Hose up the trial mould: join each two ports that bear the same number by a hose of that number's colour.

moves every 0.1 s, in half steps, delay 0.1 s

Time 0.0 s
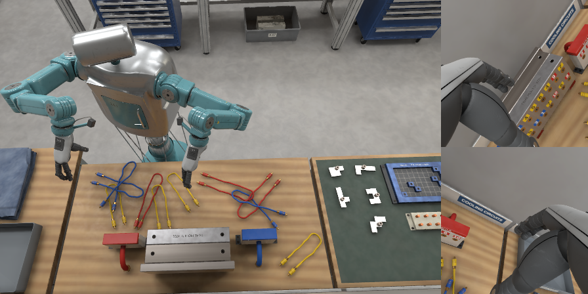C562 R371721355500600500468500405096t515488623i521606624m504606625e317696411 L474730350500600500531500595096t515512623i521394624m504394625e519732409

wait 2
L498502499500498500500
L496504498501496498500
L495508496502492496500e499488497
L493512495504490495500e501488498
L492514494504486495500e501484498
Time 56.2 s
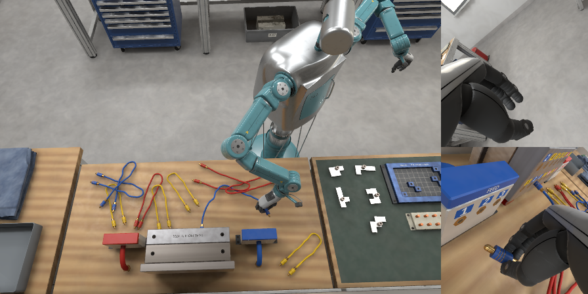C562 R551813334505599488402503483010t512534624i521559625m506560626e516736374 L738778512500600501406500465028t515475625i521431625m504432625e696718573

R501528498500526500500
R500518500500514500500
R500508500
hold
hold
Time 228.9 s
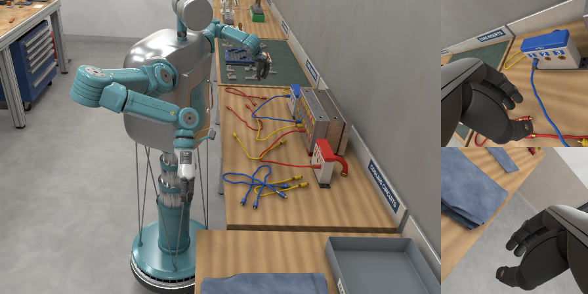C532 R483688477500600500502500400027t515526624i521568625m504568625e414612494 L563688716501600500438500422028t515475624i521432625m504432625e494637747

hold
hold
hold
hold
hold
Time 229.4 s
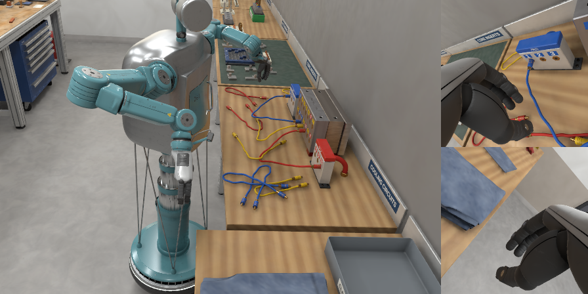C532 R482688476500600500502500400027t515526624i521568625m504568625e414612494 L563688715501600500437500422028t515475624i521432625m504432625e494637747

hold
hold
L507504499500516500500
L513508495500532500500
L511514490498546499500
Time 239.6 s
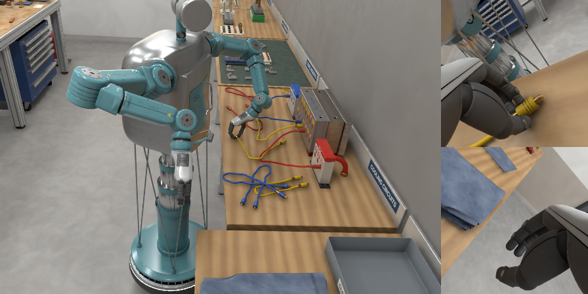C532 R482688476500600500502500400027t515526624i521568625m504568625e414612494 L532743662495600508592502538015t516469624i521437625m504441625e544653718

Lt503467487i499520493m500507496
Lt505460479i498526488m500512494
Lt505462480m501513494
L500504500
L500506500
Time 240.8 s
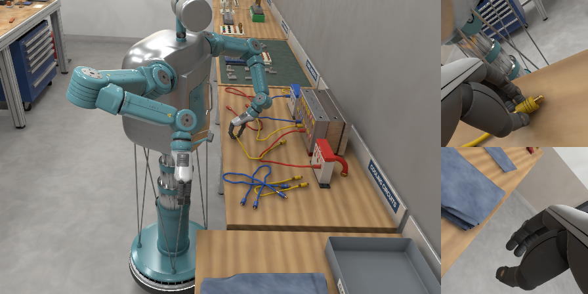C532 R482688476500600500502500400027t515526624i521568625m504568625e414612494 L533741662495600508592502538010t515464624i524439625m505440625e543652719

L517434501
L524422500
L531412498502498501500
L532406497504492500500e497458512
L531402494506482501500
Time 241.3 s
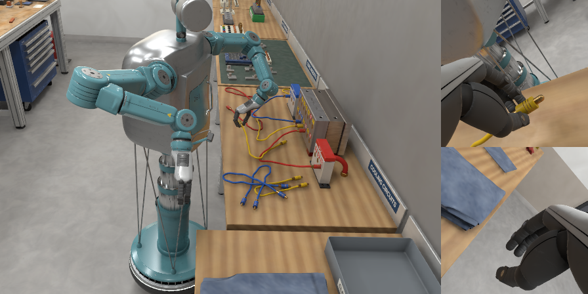C532 R482688476500600500502500400027t515526624i521568625m504568625e414612494 L539722662495599509592501540010t515464624i524439625m505440625e542643723

L528400486508468501500
L523398482512456503500
L520400478514448504500
L519404476513444506500
L518406475512442507500
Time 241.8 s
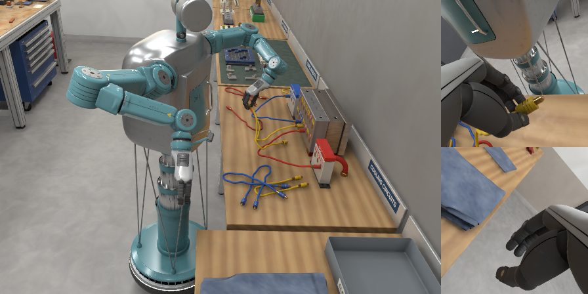C532 R482688476500600500502500400027t515526624i521568625m504568625e414612494 L545695658489598516572497569010t514464624i524440625m506439625e539635727

L518406475514440508500e492468508
L519404478513440510500
L519404478510440511500
L519406478508440512500
L519406478508440512500
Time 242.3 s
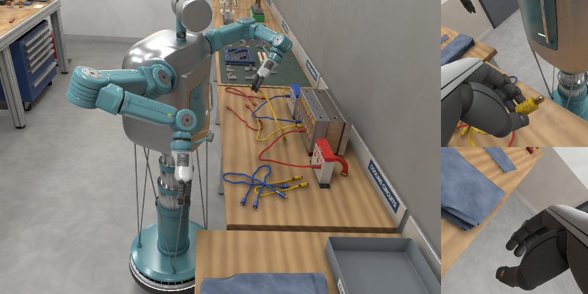C532 R482688476500600500502500400027t515526624i521568625m504568625e414612494 L549669652471595515527493596010t514464624i524440625m506439625e537628728

L518406479507440514500
L518406479505440513500
L517410477502440514500e494470499
L513418471501440513500e495468498
L506430461501440512500t506462479i496525488m499515493
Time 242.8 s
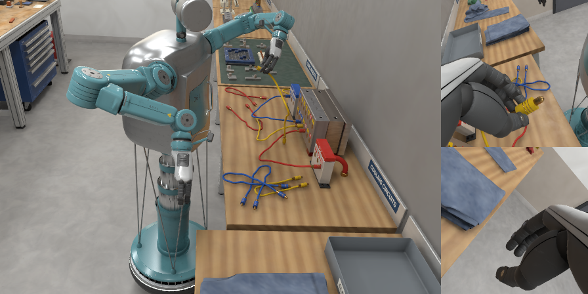C532 R482688476500600500502500400027t515526624i521568625m504568625e414612494 L553645645455590499474488596010t514464624i524440625m506439625e536621728

L500442454500440511500
L495454443500440509500
L490466434499440506500
L483480425499438506500
L479492419499438506500e511446465
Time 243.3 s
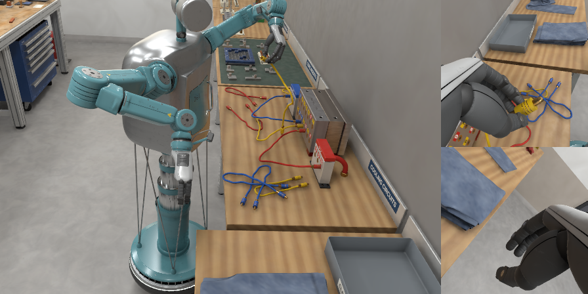C532 R482688476500600500502500400027t515526624i521568625m504568625e414612494 L552632630456586474429484569010t512464624i521439625m503439625e537613724

L477498413500438504500
L476500411498438504500
L475500408498438504500
L474502410498438504500e507406396
L476512415497442503500e495410387
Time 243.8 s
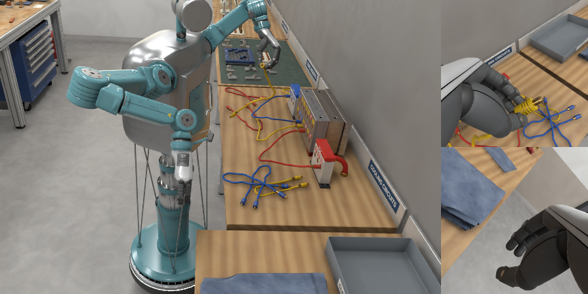C532 R482688476500600500502500400027t515526624i521568625m504568625e414612494 L546632606473584454404481522010t513464624i521439625m503439625e541592704

L480528426497448503500
L489556456497464503500
L498578484499482502500
L505590504499494502500
L506592511e528526482
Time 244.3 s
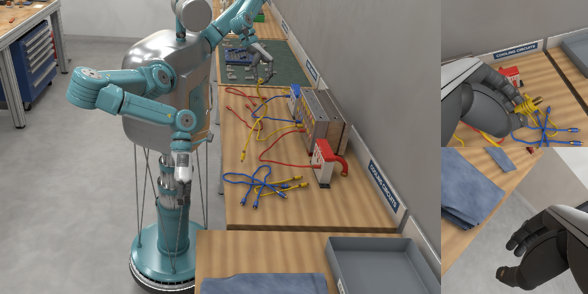C532 R482688476500600500502500400027t515526624i521568625m504568625e414612494 L544645593488583446403480491010t512464624i521439625m503439625e543585685

L505592513500498500500e528528482
L509588515503496499500e529532478
L521584522504488500500e529536478
L533576534507480499500e527536483
L542564553512468499500e529550498
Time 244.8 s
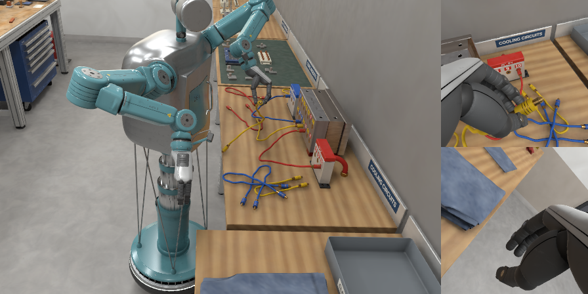C532 R482688476500600500502500400027t515526624i521568625m504568625e414612494 L547668597491584447403480484010t512464624i521439625m503439625e551594680

L547552571516458498500e533564514
L546546584518452499500e531566529
L543542591519452502500e520560533
L540542594518452504500e515562540
L537540595517450505500e507548538
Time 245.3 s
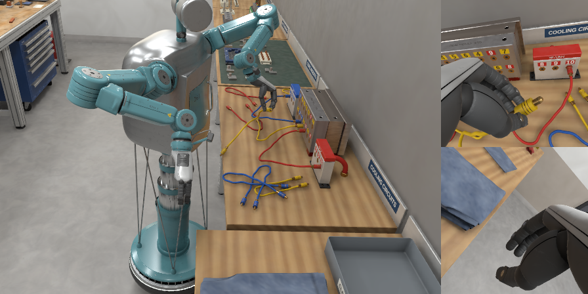C532 R482688476500600500502500400027t515526624i521568625m504568625e414612494 L560682618509591459417484447010t512464624i521439625m503439625e557610688

L541540590517450505500e504538537
L547540586516452507500e499540532
L550542585518452510500e499544537
L551542583515450511500e497536531
L551542583515450511500e496526524
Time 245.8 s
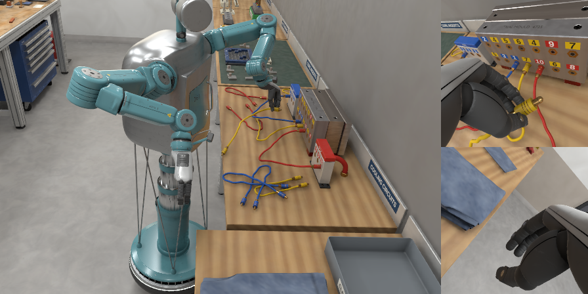C532 R482688476500600500502500400027t515526624i521568625m504568625e414612494 L572693642517596479449490414010t513464624i521439625m503439625e557621697

L549542583512452512500e495524522
L548538576510454513500
L544534565508458512500
L541530551505464509500
L539526537504468506500
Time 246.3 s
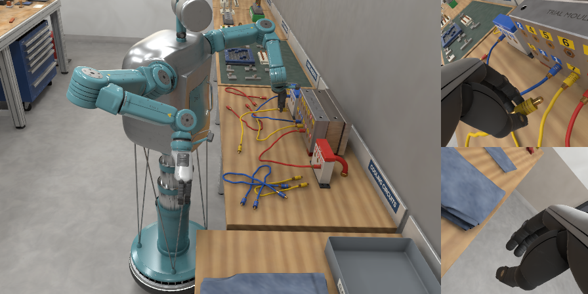C532 R482688476500600500502500400027t515526624i521568625m504568625e414612494 L585704662511599494490495401010t513464624i521439625m503439625e556627702

L535522524503472503500
L529518513502476501500
L517510505500486500500
L506504501
hold
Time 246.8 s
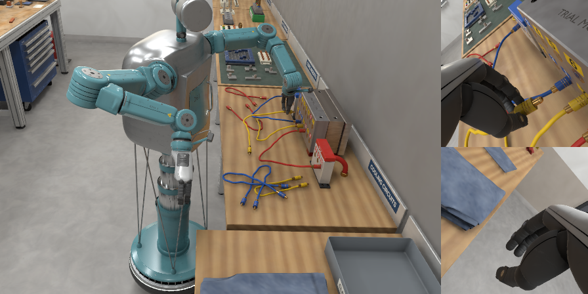C532 R482688476500600500502500400027t515526624i521568625m504568625e414612494 L592708667509600497510496401010t512464624i521439625m503439625e558630699

hold
hold
hold
L522498501501496503500
L541498501500492504500
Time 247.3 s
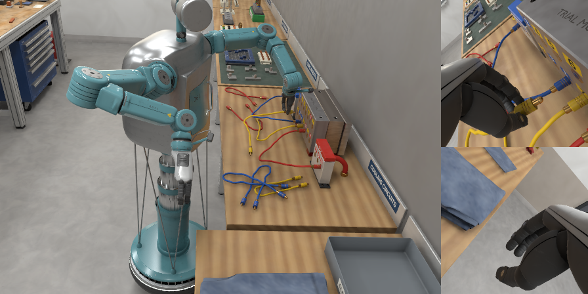C532 R482688476500600500502500400027t515526624i521568625m504568625e414612494 L592708667509600497510496401010t512464624i521439625m503439625e558630698

L551498498500492504500e513502466
L549498498498494504500e509498469
L538496499499496502500
L526498501500496500500
L520500500
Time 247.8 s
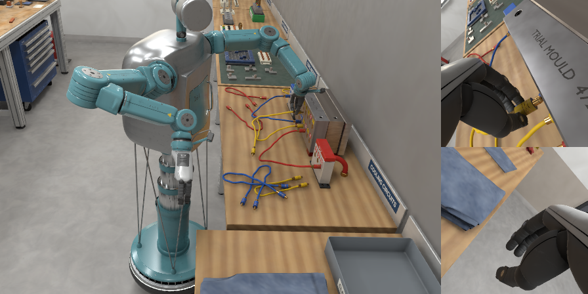C532 R482688476500600500502500400027t515526624i521568625m504568625e414612494 L603708667506600498516497401010t512464624i521439625m503439625e560631691

L520500500
L521500498501498498500
L521496498499496497500
L516496498499496497500
L512498499
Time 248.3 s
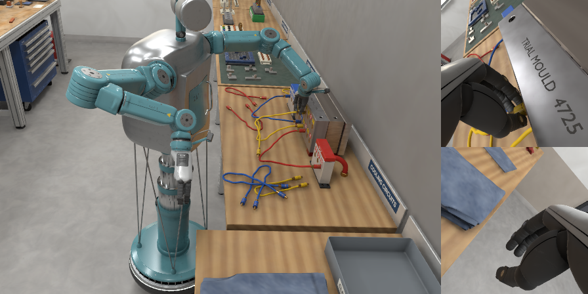C532 R482688476500600500502500400027t515526624i521568625m504568625e414612494 L607708667506600498519497402010t511464623i521439625m503439625e561632688

hold
hold
hold
hold
Lt509464482i499525489
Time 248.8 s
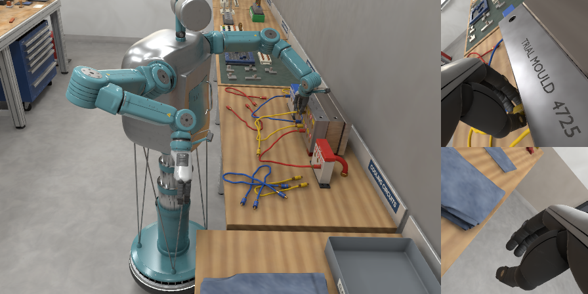C532 R482688476500600500502500400027t515526624i521568625m504568625e414612494 L607708667506600498519497402010t511464623i521439625m503439625e561632688

Lt507476490i499516494m501509496
Lt505497499i500502499m501499499
Lt505509501i501494500m501494500
Lt505511501i501494500m501494500
Lt504511501i501495500m500495500
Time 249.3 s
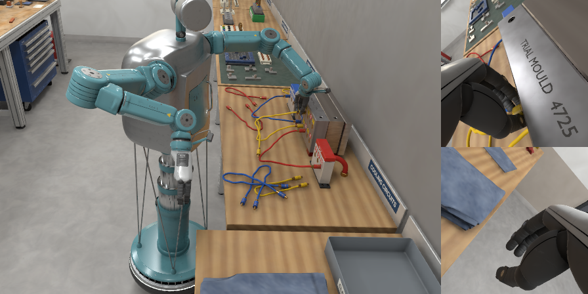C532 R482688476500600500502500400027t515526624i521568625m504568625e414612494 L608708667507600498519497402018t514467624i521436625m504434626e561632688

Lt501505500
Lt500501500i501500500m500500499
L497500501501502498500t499499500i500501500m500501500
L486504502502510495500
L473508506502518490500
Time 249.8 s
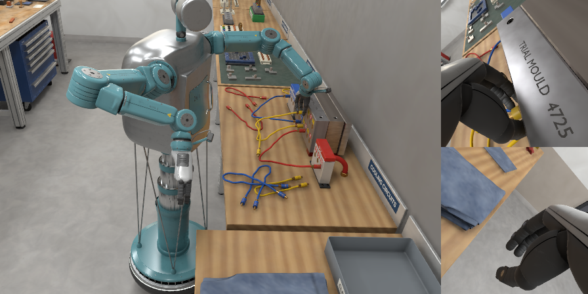C532 R482688476500600500502500400027t515526624i521568625m504568625e414612494 L608708667508600498518497402027t515474624i521433625m504432625e561631689

L466508507501522487500
L472508505501520487500
L484504502499512493500
hold
L500500500500500500500
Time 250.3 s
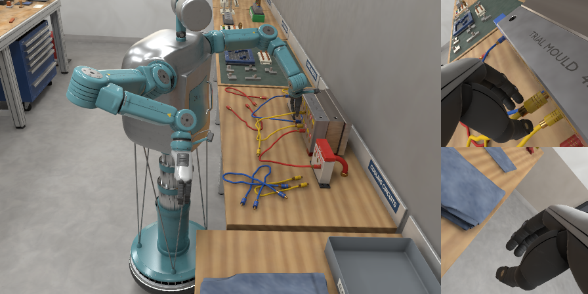C532 R482688476500600500502500400027t515526624i521568625m504568625e414612494 L602709668517599497502496400027t515474624i521433625m504432625e558630697

Lt500496500i500503500m500504500
Lt500495500i500504500m500505500
Lt500495500i500504500m500505500
Lt500495500i500504500m500505500
Lt500496500i500504500m500505500
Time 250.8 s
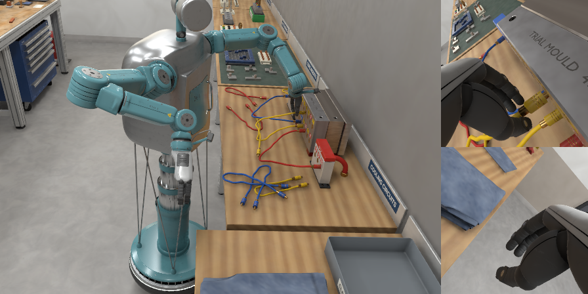C532 R482688476500600500502500400027t515526624i521568625m504568625e414612494 L602709668517599497502497400018t515469624i521437625m504437625e559630697

Lt500496500i500504500m500505500
Lt499500500i500505500m500506500
Lt500501500i500505500m500506500
Li500505500m500506500
Li500501500m500506500
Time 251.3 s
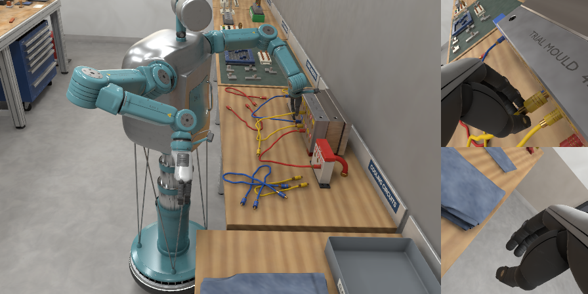C532 R482688476500600500502500400027t515526624i521568625m504568625e414612494 L602709668517599497503497400010t515468625i521443626m504445626e559630697

Li500499500m500506500
Lm500507499
Lt501484496i499509497m501506497
Lt503468487i498521491m501511493
Lt506454475i498529484m502516489
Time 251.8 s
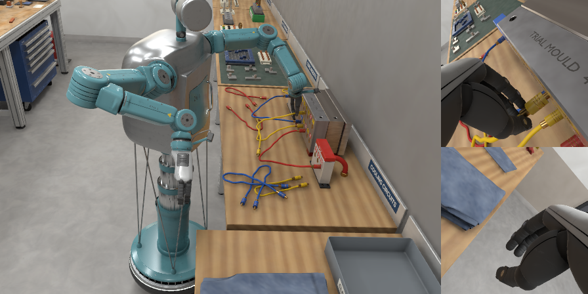C532 R482688476500600500502500400027t515526624i521568625m504568625e414612494 L602709668517599497502497400007t515469625i521446625m504448627e559630697

Lt506454474i497528484
Li495527485
Lt506459478i497526486m502516491
Lt507456475i497529484m503518490
Lt507455475i497530484
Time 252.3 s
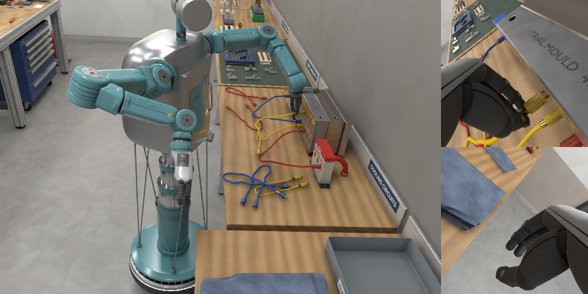C532 R482688476500600500502500400027t515526624i521568625m504568625e414612494 L602709668517599497502497400004t515466624i521446625m504448626e559630697

hold
Li497530483
hold
hold
L504496502499500513500
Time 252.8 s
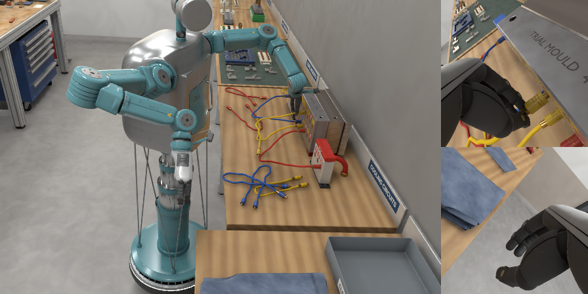C532 R482688476500600500502500400027t515526624i521568625m504568625e414612494 L602709668517599497502497400004t515466624i521446626m503448627e559630697

L505492502497500521500
L511492500498500514500
L517494501t507454474i497531483m502519489
L522496501501500498500
L526496501500500496500
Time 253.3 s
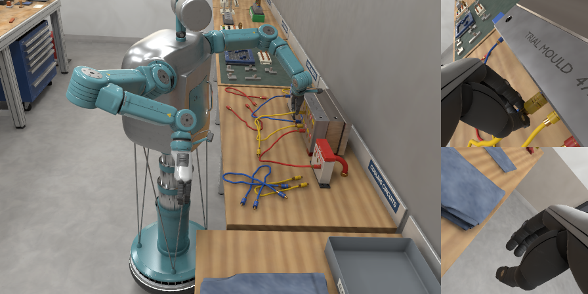C532 R482688476500600500502500400027t515526624i521568625m504568625e414612494 L603708668506600497502496400004t515466624i521446626m504448627e559630695

L531494498499500493500
L534492497
L529494499
L524494500
L509498500499498497500e500492500
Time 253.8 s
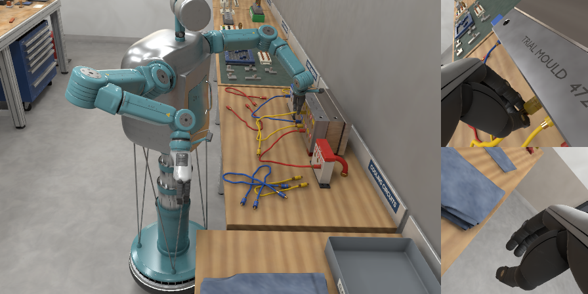C532 R481688476500600500502500400027t515526624i521568625m504568625e414612494 L604708668507600496502496400004t514466624i521446626m504449627e559631694

L494500499500498500500e498490504
L491502500
hold
hold
hold
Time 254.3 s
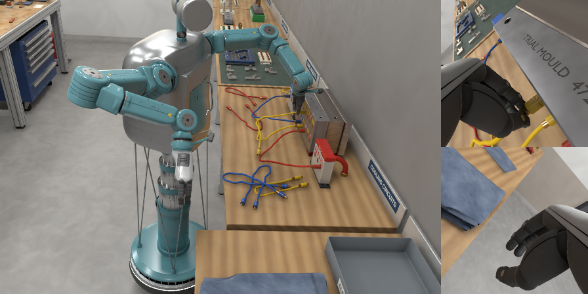C532 R482688476500600500502500400027t515526624i521568625m504568625e414612494 L604708668508600497503496400004t515466624i522447626m504448627e559630695

L498500499t506456476
L498498499t505464484i498521489m501511493
L489480500t502488496i499501497m500495498
L477460498502500501500t500507500i500485500m499485499
L454450500504500500500t500510500i500484500m498484499
L437452499504500500500t499513501i500486501m499487500
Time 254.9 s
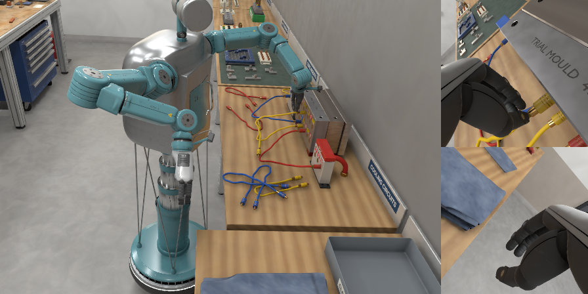C532 R482688476500600500502500400027t515526624i521568625m504568625e414612494 L599702668508600498502498400018t515469624i521436626m504436626e558626698

L440470498504500500500i500495500m500495500
L452482499t500502500
L472492499i500501500
hold
L498500499t500499500
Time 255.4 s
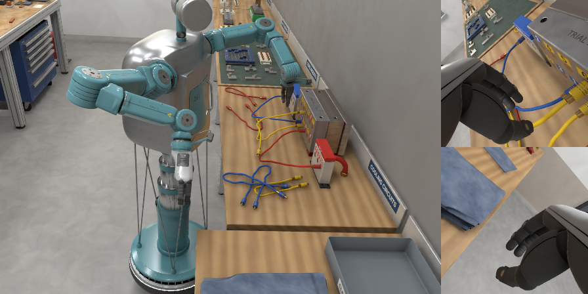C532 R482688476500600500502500400027t515526624i521568625m504568625e414612494 L589697667508600500502499400029t515475624i521431626m504431626e556624702

L500500500502500501500
hold
hold
B500500501
B503495509
B508487525
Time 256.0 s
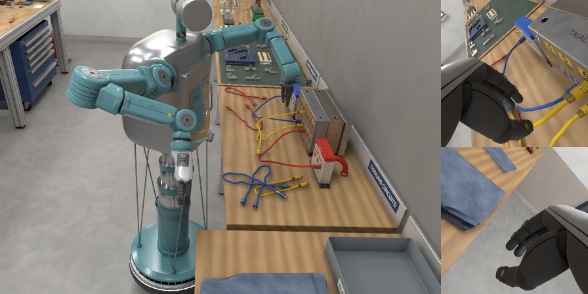C532 R483688476500600500502500400027t515526624i521568625m504568625e415612493 L588697668508600500503500400028t515475624i521432626m504431626e555624702

B514478542
B518471555
B521467563
B522465566
B521467563
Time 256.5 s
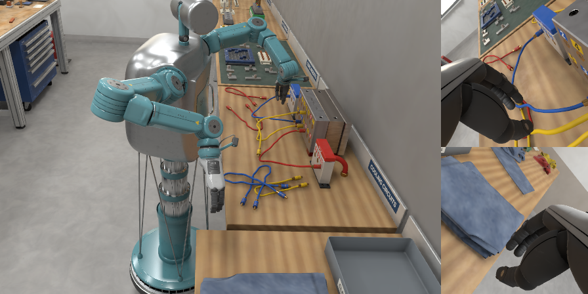C532 R513688467500600500521500402027t515526624i521568625m504568625e447612469 L581697675508600502521500402028t515475624i521432626m504431626e541624702

B518471556
B514478544
B509486527
B504495510
hold
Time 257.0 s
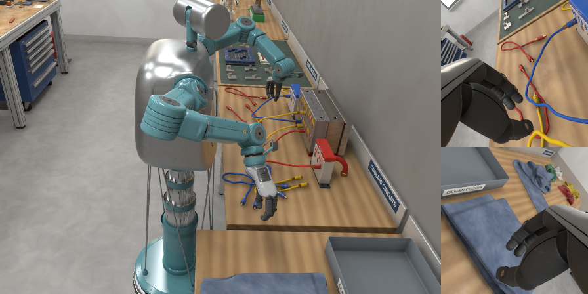C532 R541688464499600500537500407027t515526624i521568625m504568625e471612457 L574697680507600503537500407028t515475624i521432626m504431626e532624701

hold
hold
hold
hold
hold
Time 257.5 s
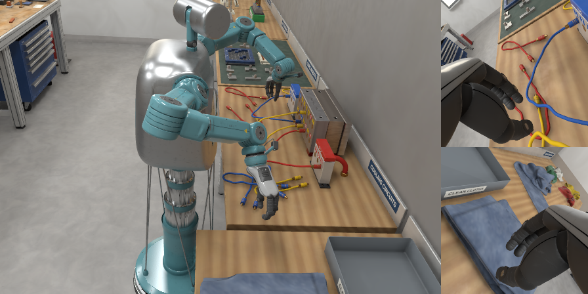C532 R541688464500600500536500407027t515526624i521568625m504568625e470612457 L574697681507600503537500407028t515475624i521432626m504431626e532624701

L498500499500502500500
L496500489500514500500
L494500480500528500500
L490502469499542502500
L486502461499552502500
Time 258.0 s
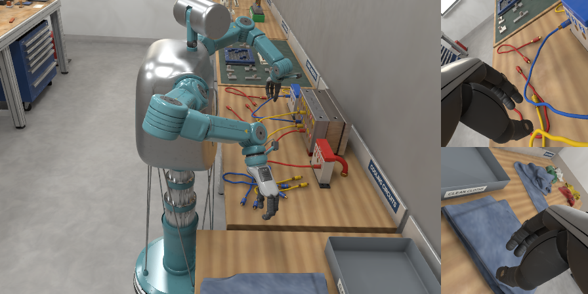C532 R541688464500600500536500407027t515526624i521568625m504568625e470612457 L573697678507600502524500403028t515475624i521432626m504431626e532624702

L485502459501556503500
L485502459501556503500e498492499
L485502459499556502500e495488502
L488500458499556502500e494488504
L485502459501558503500e497494503
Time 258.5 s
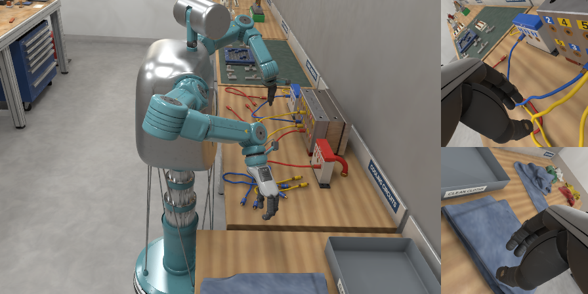C532 R541688464500600500536500407027t515526624i521568625m504568625e470612457 L569698667506600499473501404028t515475624i521432626m504431626e531621702

L486502457501558503500e494496504
L486502457499556502500e495494502
L485504459501556503500e493502506
L488498458500556500500e488510517
L485504459500558500500e486518516
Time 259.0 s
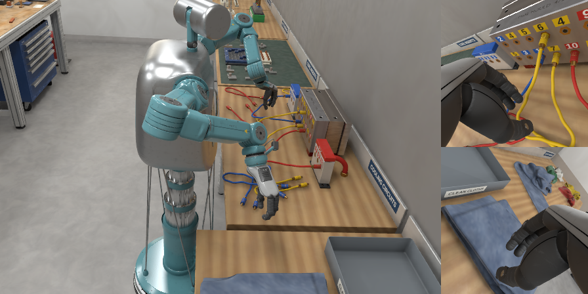C532 R541688464500600500536500407027t515526624i521568625m504568625e471612457 L566698655503600498428501430028t515475624i521432626m504431626e529622704

L493502457502558501500
L502504455502556501500
L509500454500556500500e491514511
L506500457500556500500e487518514
L499502462502550501500e492508509
